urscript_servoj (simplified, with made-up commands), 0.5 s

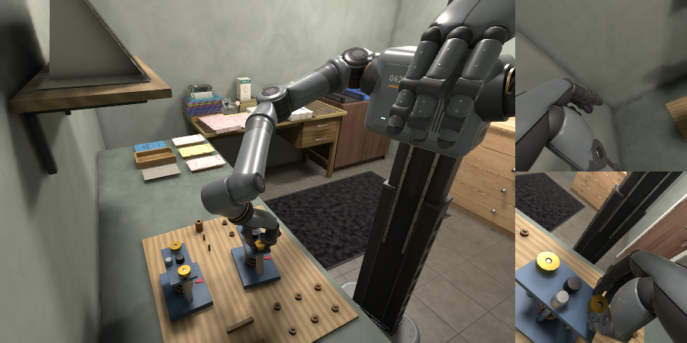R joints 65 34 -71 64 106 -99 -125, 541 -142 144, 0 -1 -100, -97 25 0, 21, tips 17 29 123, 25 67 125, 6 67 124, -13 41 64. L joints 153 73 -131 112 106 -57 56, 579 180 586, 0 0 -100, -100 -1 0, 96, tips 17 13 122, 29 -106 123, 6 -107 125, -18 -107 121. Torso joints 829. Base. Camera 917 282 674, -57 -66 -48, -76 65 1
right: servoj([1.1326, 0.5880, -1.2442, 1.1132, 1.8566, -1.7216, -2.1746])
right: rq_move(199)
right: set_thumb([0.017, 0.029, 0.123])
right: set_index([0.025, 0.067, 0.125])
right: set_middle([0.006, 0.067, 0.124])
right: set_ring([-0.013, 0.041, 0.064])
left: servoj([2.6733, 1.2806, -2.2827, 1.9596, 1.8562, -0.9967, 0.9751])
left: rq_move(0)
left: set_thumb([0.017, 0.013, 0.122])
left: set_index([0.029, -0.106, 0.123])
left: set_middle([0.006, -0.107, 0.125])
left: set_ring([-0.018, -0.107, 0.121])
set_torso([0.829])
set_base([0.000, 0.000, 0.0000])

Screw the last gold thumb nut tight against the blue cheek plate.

right: servoj([0.9611, 0.9510, -1.1639, 1.5056, 1.9561, -1.0774, -1.2767])
right: rq_move(238)
right: set_thumb([0.018, 0.038, 0.121])
right: set_index([0.024, 0.059, 0.123])
right: set_middle([0.006, 0.058, 0.121])
right: set_ring([-0.013, 0.041, 0.058])
left: servoj([2.6684, 1.2730, -2.2803, 1.9530, 1.8588, -0.9954, 0.9743])
set_base([0.000, 0.000, 0.0005])
